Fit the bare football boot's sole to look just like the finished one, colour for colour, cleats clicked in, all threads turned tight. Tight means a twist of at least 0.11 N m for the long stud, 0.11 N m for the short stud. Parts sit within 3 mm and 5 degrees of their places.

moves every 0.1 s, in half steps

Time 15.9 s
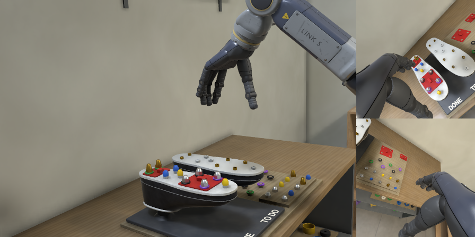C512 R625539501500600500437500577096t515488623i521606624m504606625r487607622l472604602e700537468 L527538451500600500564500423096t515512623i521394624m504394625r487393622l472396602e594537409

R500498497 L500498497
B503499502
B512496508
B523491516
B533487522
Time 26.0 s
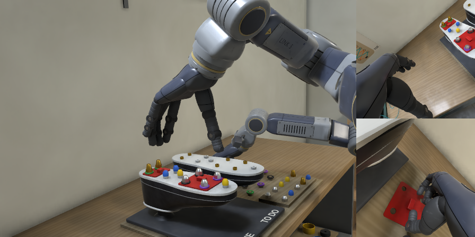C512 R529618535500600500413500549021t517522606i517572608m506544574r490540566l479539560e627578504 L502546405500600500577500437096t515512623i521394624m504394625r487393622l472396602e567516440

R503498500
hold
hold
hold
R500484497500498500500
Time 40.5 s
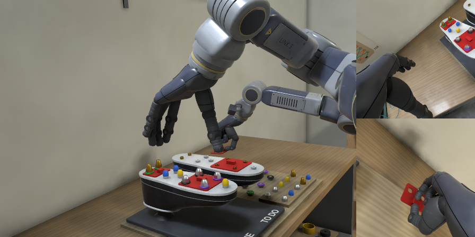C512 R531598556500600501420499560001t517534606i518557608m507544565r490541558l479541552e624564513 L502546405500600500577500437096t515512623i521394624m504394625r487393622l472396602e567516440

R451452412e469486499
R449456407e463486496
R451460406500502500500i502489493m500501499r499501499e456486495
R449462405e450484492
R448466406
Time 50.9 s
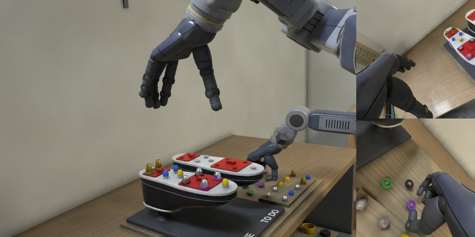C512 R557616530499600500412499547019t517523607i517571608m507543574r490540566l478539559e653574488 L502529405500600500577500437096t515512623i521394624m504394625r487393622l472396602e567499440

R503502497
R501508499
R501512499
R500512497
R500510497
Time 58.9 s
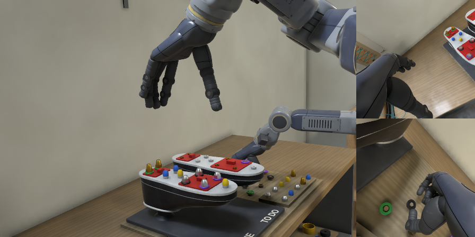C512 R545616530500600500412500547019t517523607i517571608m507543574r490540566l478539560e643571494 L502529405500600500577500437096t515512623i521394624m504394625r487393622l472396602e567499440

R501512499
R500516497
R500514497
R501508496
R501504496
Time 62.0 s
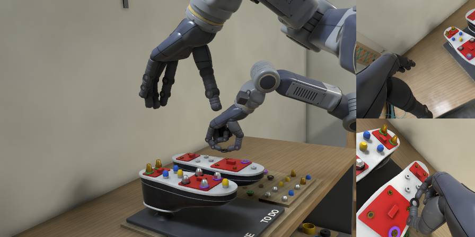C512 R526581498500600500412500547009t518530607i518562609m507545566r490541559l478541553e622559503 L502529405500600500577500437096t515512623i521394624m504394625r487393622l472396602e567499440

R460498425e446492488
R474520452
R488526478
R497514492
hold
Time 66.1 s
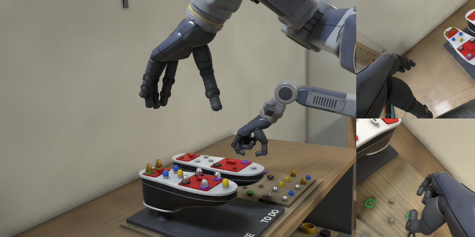C512 R552598537500600499412500547019t516523607i517571608m506544574r490540566l478539560e647566499 L502529405500600500577500437096t515512623i521394624m504394625r487393622l472396602e567499440

R556552578e524500495
R551552574
R547552567
R536546552
R523538532
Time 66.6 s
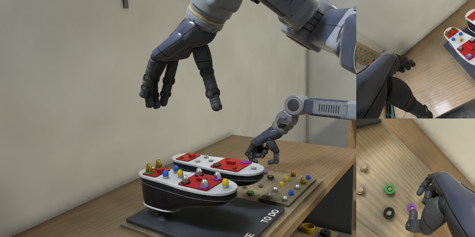C512 R566613556500600499412500547019t516523607i517571608m506544574r490541566l478539560e651566499 L502529405500600500577500437096t515512623i521394624m504394625r487393622l472396602e567499440

R510522512503500500500
R504508501
hold
hold
R498504496
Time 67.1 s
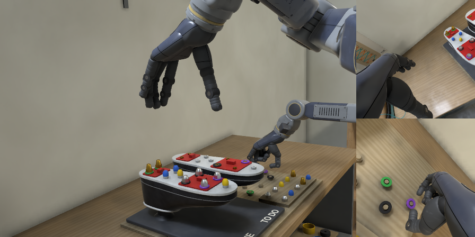C512 R567616558500600500412500547019t516523607i517571608m506544574r490541566l478539560e650566498 L502529405500600500577500437096t515512623i521394624m504394625r487393622l472396602e567499440

R498510496
R498514496
R500512497
R500508497
R500504497
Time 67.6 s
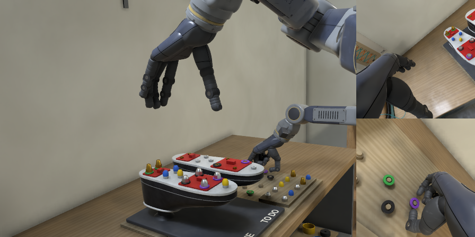C512 R567620558500600500412500547019t516523607i517571608m506544574r490541566l478539560e650567497 L502529405500600500577500437096t515512623i521394624m504394625r487393622l472396602e567499440

hold
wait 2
Rt501505500i500495500
hold
Ri501495500
Ri501495500
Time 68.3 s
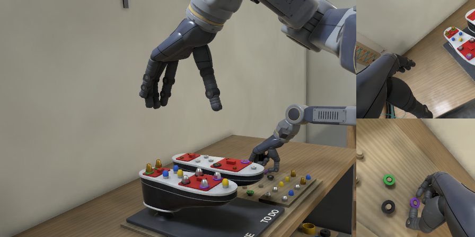C512 R567620558500600500412500547012t517527607i517566608m506543574r490541566l478539560e650567497 L502529405500600500577500437096t515512623i521394624m504394625r487393622l472396602e567499440

Rt500501500i500495500
Rt500502500i500495500
Rt500503500i500494500
Rt500500499i500499499
Rt501502499i501497498m500500499r500500499l501500499
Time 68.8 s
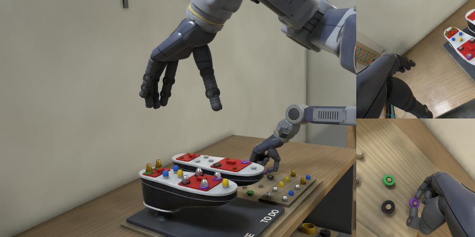C512 R567620558500600500412500547009t517529607i518562609m506543574r490541566l478539560e650567497 L502529405500600500577500437096t515512623i521394624m504394625r487393622l472396602e567499440

Rt501502498m500500497r500500497l501500497
R501488496t501503499i501496499
R500464494m501500497r500500497l501500497
R492442479500498500500i500495498m501500497r500500497e509488511
R478432450t499502498m500500497l500501498e510492507
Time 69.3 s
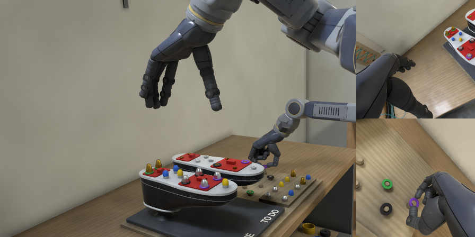C512 R566613557500600500411500546008t518530607i518562609m507543569r490540562l479539556e651566498 L502529405500600500577500437096t515512623i521394624m504394625r487393622l472396602e567499440

R467432424500498500500e503500500
R459438408500496500500m500501498r500501498l500501499e496506496
R456444403e487504499
R456448400500496500500
R456450400
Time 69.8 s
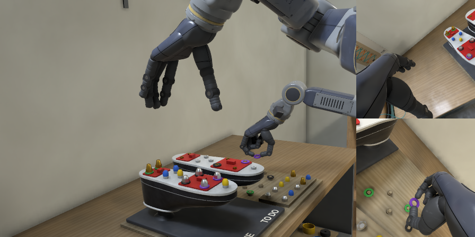C512 R555597533500600501410499544009t518530607i518562609m507544567r490541559l479540554e650567497 L502529405500600500577500437096t515512623i521394624m504394625r487393622l472396602e567499440

R455454399499496499500
R455456399e458492513
R455458399500496500500e453490516
R454462396e444490514
R453466394500496500500e435488511
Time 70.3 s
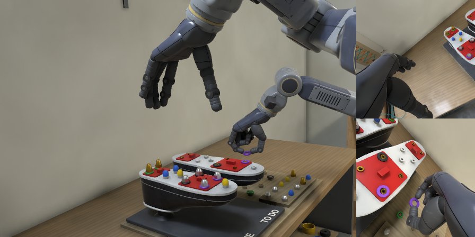C512 R543586506500600500409500541009t518530607i518562609m507544567r490541559l479540554e638566500 L502529405500600500577500437096t515512623i521394624m504394625r487393622l472396602e567499440

R454470396e429486506
R455480399499498501500e429488500
R464496415499498501500
R476514443
R489518468500498500500
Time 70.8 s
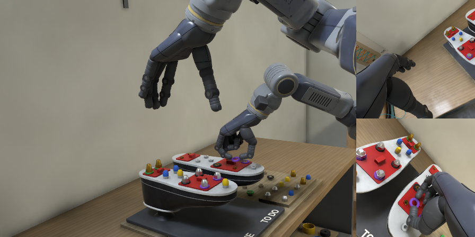C512 R532583482500600500408500539009t518530607i518562609m507544567r490541559l479540554e622564499 L502529405500600500577500437096t515512623i521394624m504394625r487393622l472396602e567499440

R497510486
hold
hold
hold
hold
R500504500496500502500
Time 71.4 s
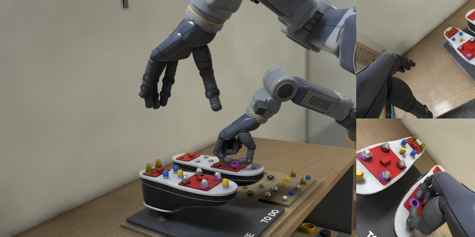C512 R531584481500600500408500538009t518530607i518562609m507544567r490541559l479540554e622565499 L502529405500600500577500437096t515512623i521394624m504394625r487393622l472396602e567499440

R501508501492500503500
R503510500493500502500
R501508499
R500506497
R500504497
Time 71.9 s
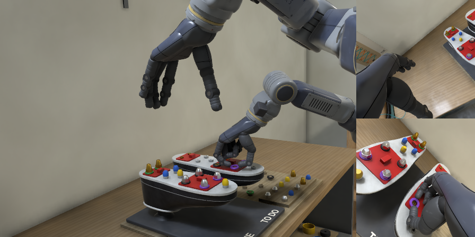C512 R531587481499600496408500538009t518530607i518562609m507544567r490541559l479540554e624567497 L502529405500600500577500437096t515512623i521394624m504394625r487393622l472396602e567499440

hold
hold
R501500499
hold
hold
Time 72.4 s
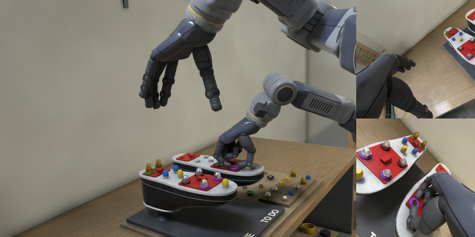C512 R531587481499600496408500538009t518530607i518562609m507544567r490541559l479540554e624567497 L502529405500600500577500437096t515512623i521394624m504394625r487393622l472396602e567499440

Rt499501499i501496498l500500499
Rt500501500i500499500l500500499
Rt500499500i500501500l500500501
Rt500497500i500503500l500500501
Rt500495501i500504500
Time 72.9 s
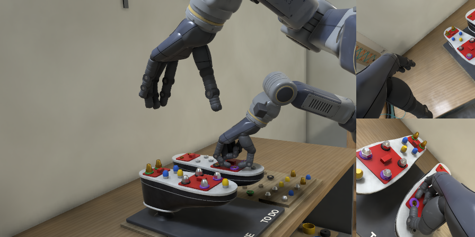C512 R531587481499600496408500538010t517529607i518563609m507544567r490541559l478540554e624567497 L502529405500600500577500437096t515512623i521394624m504394625r487393622l472396602e567499440

Rt499493501i499508500m500499503r500500502l500500502
Rt499496499i499506499m500499505r500499505l501499503
Rm500500505
Rm500500504r500499504l501499503
Rm500500503r500500502
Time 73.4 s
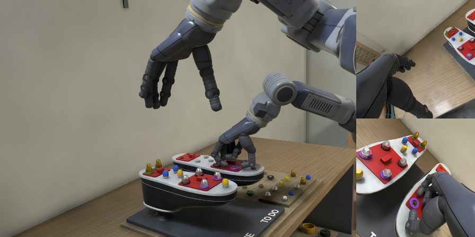C512 R531587481499600496408500538019t516523606i517571608m507544572r490540564l479539558e624567497 L502529405500600500577500437096t515512623i521394624m504394625r487393622l472396602e567499440

R503494500r500500502
R507478507l500500501
R515466522500502500500
R533478552
R549498580503504500500e563502509
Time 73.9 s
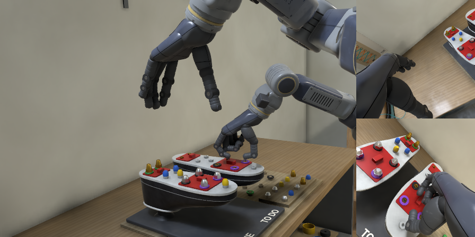C512 R535583487499600496408500539019t517523606i517571608m507544574r490540566l479539560e627566499 L502529405500600500577500437096t515512623i521394624m504394625r487393622l472396602e567499440

R556518592e574508500
R558532594501502499500e573514488
R558542591501504499500e567516480
R556546590e560514479
R555550588503504500500e551512479
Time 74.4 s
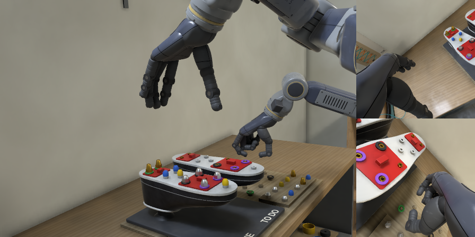C512 R550592513499600497409500542019t516523606i517571608m507544574r490540566l479539560e646570495 L502529405500600500577500437096t515512623i521394624m504394625r487393622l472396602e567499440

R555552588503504500500
R552554586501504499500
R552556583501504499500
R549560577504504498500
R541560568e514498497
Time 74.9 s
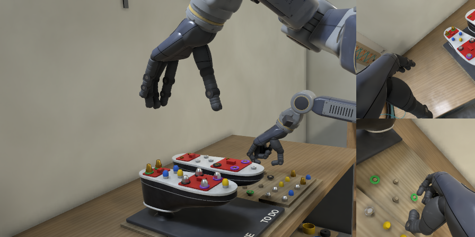C512 R564607537500600499411500545019t516523606i517571608m507544574r490540566l479539560e655572491 L502529405500600500577500437096t515512623i521394624m504394625r487393622l472396602e567499440

R530550547
R518538528
R507520510
hold
R500498497500502500500
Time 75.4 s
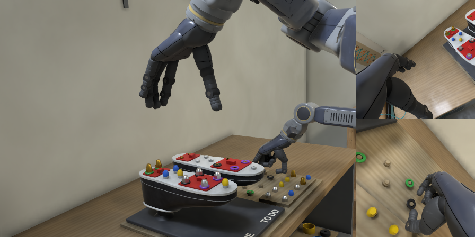C512 R569616544500600500411500546019t516523606i517571608m507544574r490540566l479539560e657571490 L502529405500600500577500437096t515512623i521394624m504394625r487393622l472396602e567499440

hold
hold
R500504497
R500510497
R500512497
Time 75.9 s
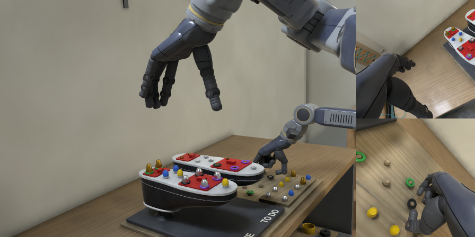C512 R569618544500600500411500547019t516523606i517571608m507544574r490540566l479539560e656572490 L502529405500600500577500437096t515512623i521394624m504394625r487393622l472396602e567499440

R500512497
R500510497
hold
R500500497
hold
hold
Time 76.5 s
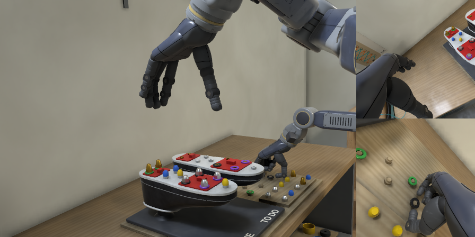C512 R569620544500600500411500546019t516523606i517571608m507544574r490540566l479539560e656572489 L502529405500600500577500437096t515512623i521394624m504394625r487393622l472396602e567499440

Rt501505501i501495500
hold
Rt501504500i501495500
Rt500502500i500495500
Ri500495500
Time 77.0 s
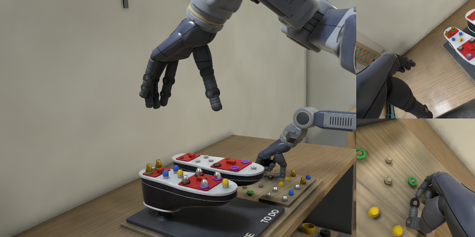C512 R569620544500600500411500546011t517528607i518564608m507544574r490540566l479539560e656572489 L502529405500600500577500437096t515512623i521394624m504394625r487393622l472396602e567499440

Rt500502500i500495500
Rt500503500i500495500
Rt500500499i500499499
Rt500502498i500497498m500500498r500500498l500501498
Ri501497498m500500497r500500497l501500497
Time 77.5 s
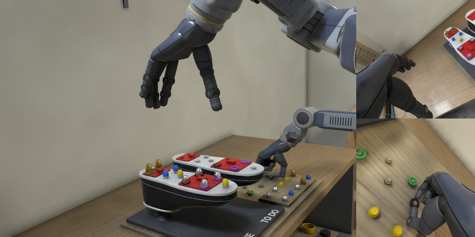C512 R569620544500600500411500547009t517528606i518561608m507544573r490540565l479539558e656572489 L502529405500600500577500437096t515512623i521394624m504394625r487393622l472396602e567499440

R500486497t501504499i501496499m500500497r500500497l501500497
R501464496i501496498m500500497r500500497l501500497
R488442484t500503499m500500497r500500497
R467426462m500500497l500501498e491486522
R449424440e481486526
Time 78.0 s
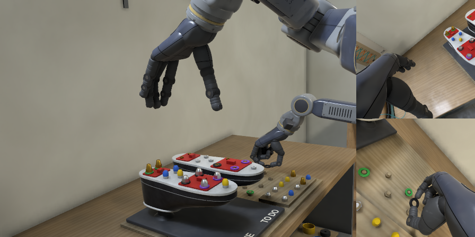C512 R564607539500600500411500546008t518529607i518562608m507544568r490540561l479540555e655571492 L503529405500600500577500437096t515512623i521394624m504394625r487393622l472396602e567499440

R439428428m500500498r500501499l500501499e470486527
R433434422e456486527
R431438421e449484529
R430444419r499501499e440482529
R429446418e430478528
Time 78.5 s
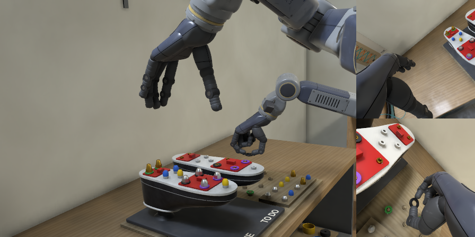C512 R545590518500600500411500546008t518529607i518562608m507544566r490541560l479540554e644567499 L502529405500600500577500437096t515512623i521394624m504394625r487393622l472396602e567499440

R430452417e426476524
R433460419e423476519
R442476430
R457496449
R476506470
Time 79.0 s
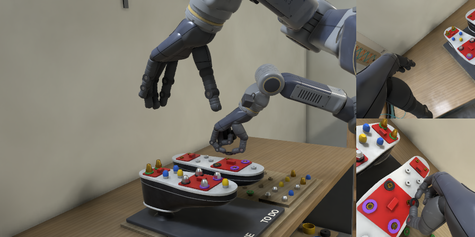C512 R530584501500600500411501546008t518529607i518562608m507544566r490541559l479541554e625562503 L502529405500600500577500437096t515512623i521394624m504394625r487393622l472396602e567499440

R492504488501500501500
hold
hold
hold
hold
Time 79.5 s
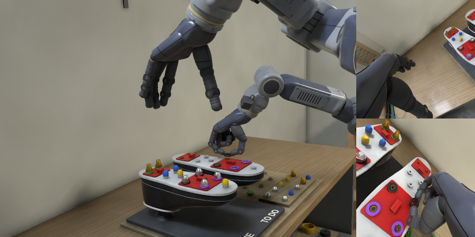C512 R529584500500600500411500546008t518529607i518562608m507544566r490541559l479541554e624562502 L502529405500600500577500437096t515512623i521394624m504394625r487393622l472396602e567499440

R501504499497500500500
R501508499
R501508499497500500500
R501508499
R501506499
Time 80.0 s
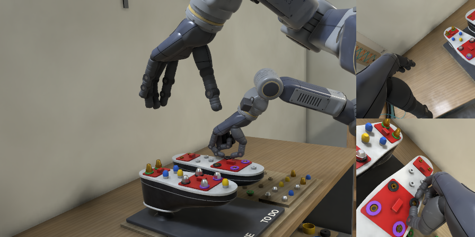C512 R529587500500600498411501546008t518529607i518562608m507544566r490541559l479541554e625563501 L502529405500600500577500437096t515512623i521394624m504394625r487393622l472396602e567499440

R500504497
hold
hold
hold
Rt500501499i500498499
Rt501500500i500499500
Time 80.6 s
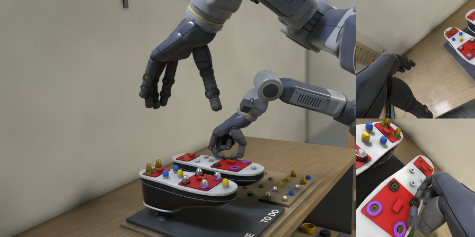C512 R529587500500600498411501546008t518529607i518562608m507544566r490541559l479541554e625563501 L502529405500600500577500437096t515512623i521394624m504394625r487393622l472396602e567499440

Rt500498500i500502500
Rt500497500i500503500
Rt499495500i499506500m500500501r500500501l500500501
Rt499495500i499507500m500500504r500499503l500500502
Rt499497499m500500506r500499505l500500503
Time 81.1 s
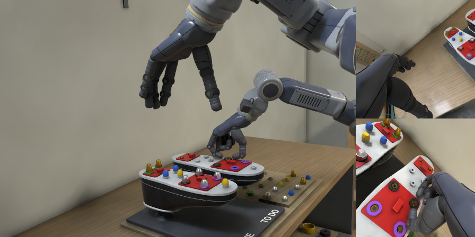C512 R529587500500600498411501546017t517524607i517569608m507543569r490541561l478540555e625563501 L502529405500600500577500437096t515512623i521394624m504394625r487393622l472396602e567499440

Rl500500502
Ri500501499m500500504l500500502
Rr500500502
R506492503
R515478511l500500501
